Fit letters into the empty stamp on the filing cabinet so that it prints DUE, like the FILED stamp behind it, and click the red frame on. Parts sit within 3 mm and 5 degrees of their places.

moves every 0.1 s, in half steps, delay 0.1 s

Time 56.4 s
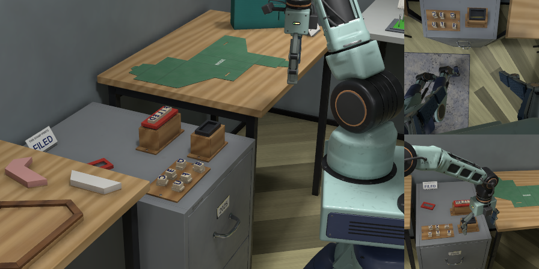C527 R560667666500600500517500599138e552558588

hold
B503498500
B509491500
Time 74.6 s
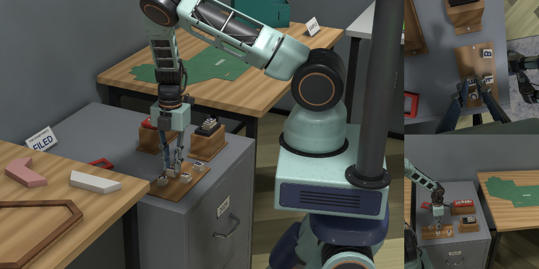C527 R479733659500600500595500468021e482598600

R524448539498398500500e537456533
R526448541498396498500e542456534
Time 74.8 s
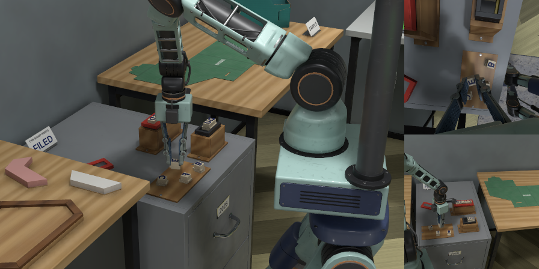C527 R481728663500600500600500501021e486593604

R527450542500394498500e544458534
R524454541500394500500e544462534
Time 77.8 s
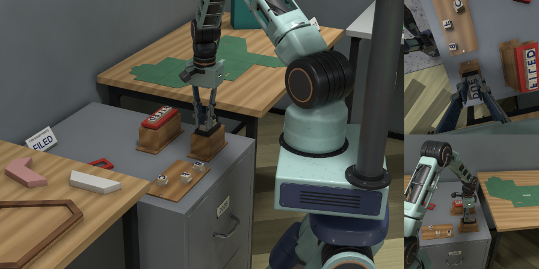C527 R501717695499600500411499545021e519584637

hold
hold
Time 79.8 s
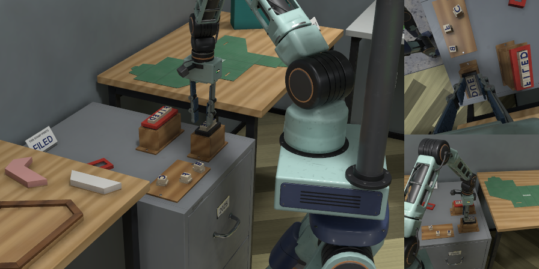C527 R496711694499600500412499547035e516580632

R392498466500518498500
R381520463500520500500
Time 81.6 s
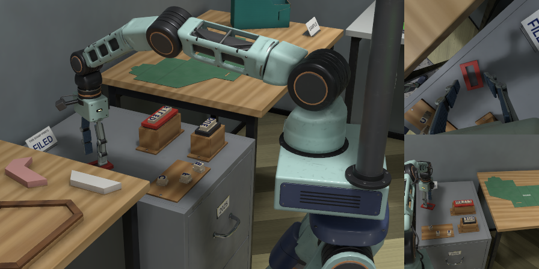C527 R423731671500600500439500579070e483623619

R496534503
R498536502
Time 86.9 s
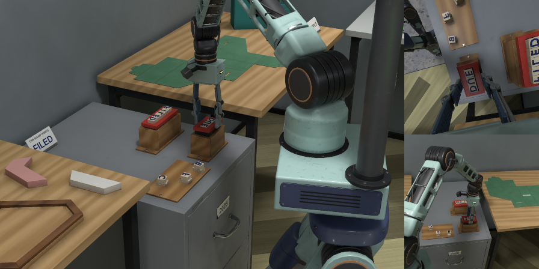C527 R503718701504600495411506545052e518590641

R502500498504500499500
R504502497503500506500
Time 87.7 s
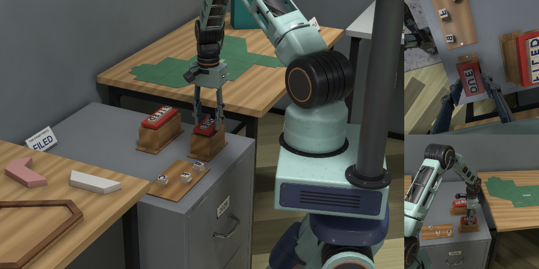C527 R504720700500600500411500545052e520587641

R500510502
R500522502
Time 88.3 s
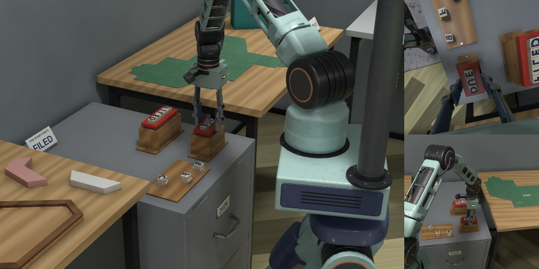C527 R504720701500600500411500545053e520589641

R500526500
R500510500
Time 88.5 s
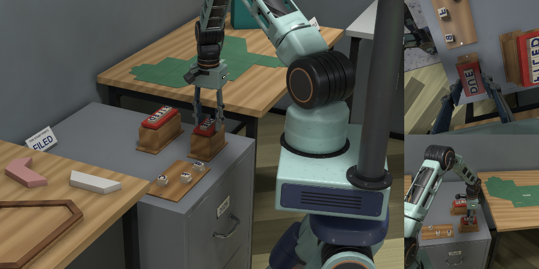C527 R504720701500600500411500545053e520589641

R500502500
R500494500
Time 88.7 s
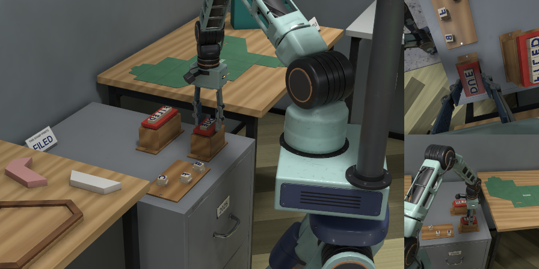C527 R504720701500600500411500545052e520588641

R500492500
hold
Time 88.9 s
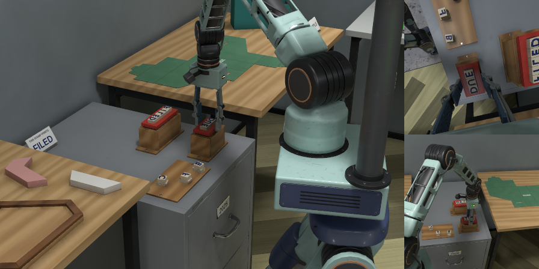C527 R504720701500600500411500545052e520588641

hold
hold
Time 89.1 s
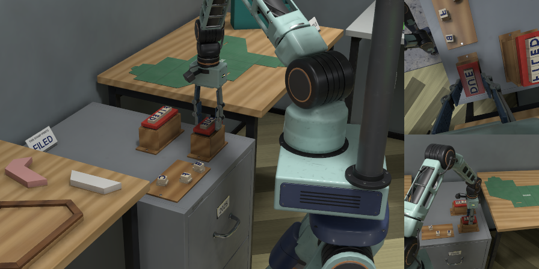C527 R504719701500600500411500545052e520587641

R500504500
R500510500500500500515
hold
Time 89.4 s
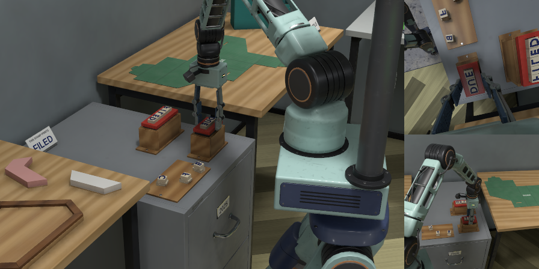C527 R504720701500600500411500545052e520587641

hold
hold
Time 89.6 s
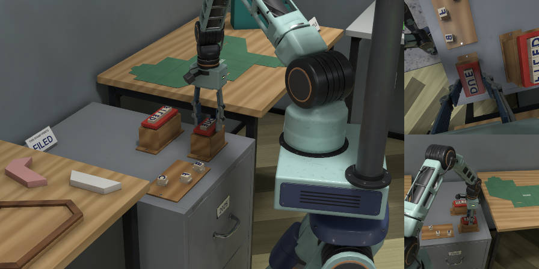C527 R504721701500600500411500545062e520588641

R500498500e493500495
R500484500
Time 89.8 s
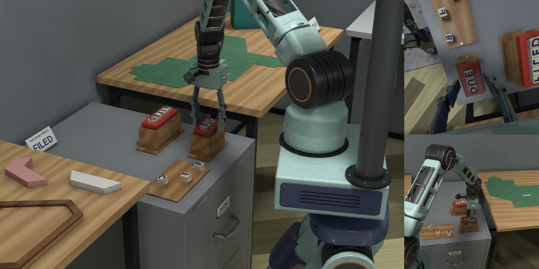C527 R504720701500600500411500545068e520588641

R500466500
R508438497
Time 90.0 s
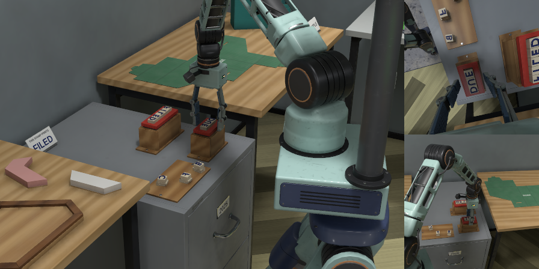C527 R504719701500600500411500545068e520587640

R515420492
R525412488
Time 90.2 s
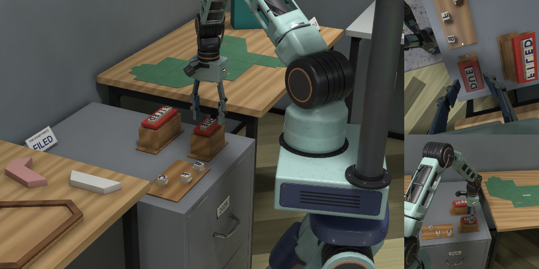C527 R504713700500600500411500545068e521583638

R534420483
R530438485
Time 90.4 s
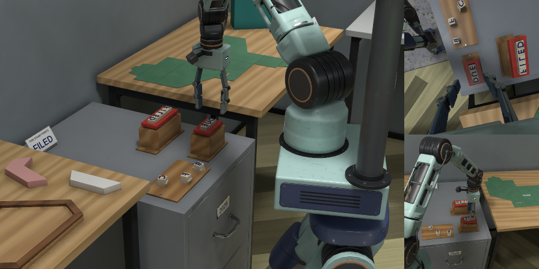C527 R507703699500600500411500545068e524576634

R521460491
R510482497
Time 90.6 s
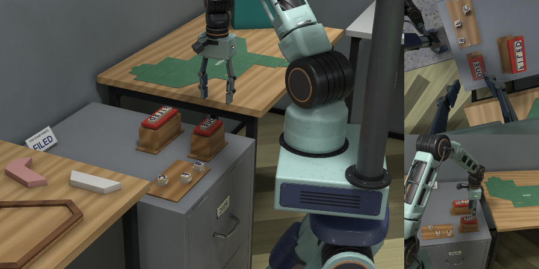C527 R510696697500600501411500545068e527571630

hold
hold
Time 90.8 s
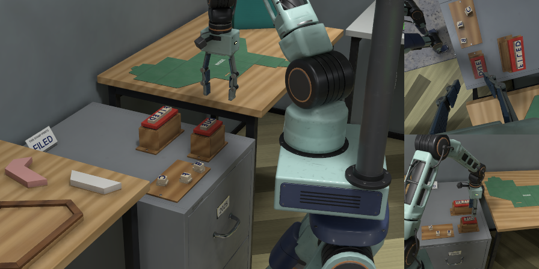C527 R512693697500600500411500545068e528569629

R498500500
hold
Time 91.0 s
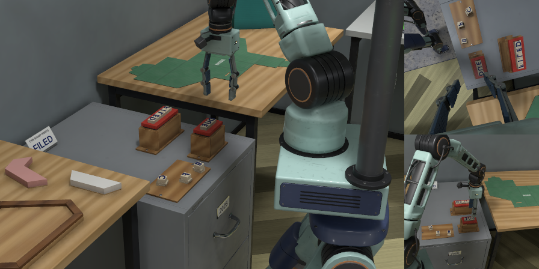C527 R512693697500600500411500545068e528570629

hold
hold
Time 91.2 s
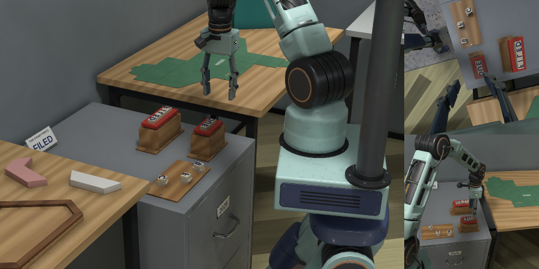C527 R512693697500600500411500545068e528570629

hold
hold
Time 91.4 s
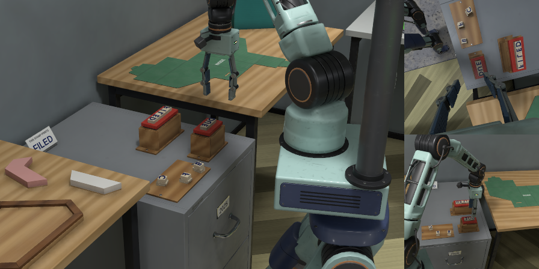C527 R512693697500600500411500545068e528570629

hold
hold
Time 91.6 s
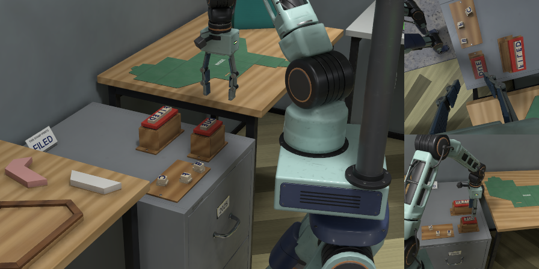C527 R512693697500600500411500545068e528570629

hold
hold
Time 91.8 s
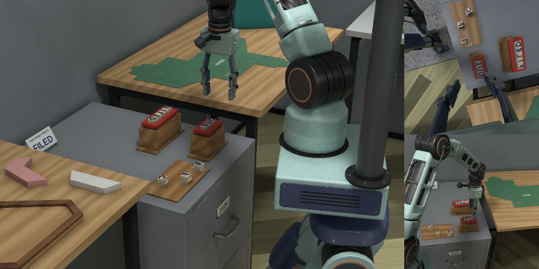C527 R512693697500600500411500545068e528570629

done
